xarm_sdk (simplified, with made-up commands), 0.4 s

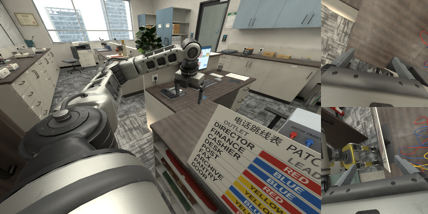R 418 -149 359, -29 51 -81, 94 -1 -34, 110. L 456 364 245, 21 5 -98, 21 -98 0, 110. Base. Head 55 35. Camera 91 72 498, 47 67 -57, 82 -57 0
right.set_servo_cartesian([418.2, -148.6, 359.1, -157.2, -28.3, 78.0])
right.set_gripper_position(850)
left.set_servo_cartesian([455.7, 363.7, 244.9, -179.9, -12.4, 12.0])
left.set_gripper_position(848)
base.move(0.0, 0.0, 0.0)
head.move(55.1, 35.1)

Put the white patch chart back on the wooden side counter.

right.set_servo_cartesian([398.2, -218.5, 358.8, -157.1, -28.0, 78.2])
left.set_servo_cartesian([455.6, 363.7, 244.9, -179.9, -12.4, 12.0])
left.set_gripper_position(850)
